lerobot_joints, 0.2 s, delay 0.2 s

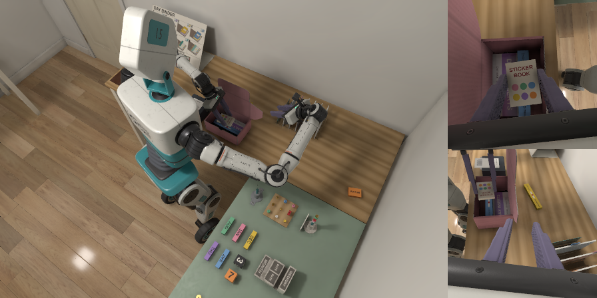R joints 54 59 -37 85 -63 92 -67, 480 -254 255, 0 76 -64, 100 0 0, 36. L joints 68 25 -82 125 -120 77 28, 341 -47 124, 15 -41 -90, -94 -35 0, 55. Torso joints 374. Base. Camera -237 -792 1382, 30 42 -86, 74 -66 -6
{"right_j1.pos": 54.1, "right_j2.pos": 59.1, "right_j3.pos": -36.6, "right_j4.pos": 84.6, "right_j5.pos": -62.6, "right_j6.pos": 91.9, "right_j7.pos": -67.1, "right_grip.pos": 28, "left_j1.pos": 68.1, "left_j2.pos": 25.1, "left_j3.pos": -82.4, "left_j4.pos": 125.1, "left_j5.pos": -119.6, "left_j6.pos": 76.7, "left_j7.pos": 28.1, "left_grip.pos": 43, "t1.pos": 374.0, "forward.pos": 0.0, "left.pos": 0.0, "turn_left.pos": 0.0}

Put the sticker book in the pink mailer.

{"right_j1.pos": 54.1, "right_j2.pos": 59.1, "right_j3.pos": -36.6, "right_j4.pos": 84.6, "right_j5.pos": -62.6, "right_j6.pos": 91.9, "right_j7.pos": -67.2, "right_grip.pos": 28, "left_j1.pos": 63.8, "left_j2.pos": 26.3, "left_j3.pos": -85.7, "left_j4.pos": 121.9, "left_j5.pos": -124.8, "left_j6.pos": 72.3, "left_j7.pos": 25.2, "left_grip.pos": 35, "t1.pos": 374.0, "forward.pos": 0.0, "left.pos": 0.0, "turn_left.pos": 0.0}
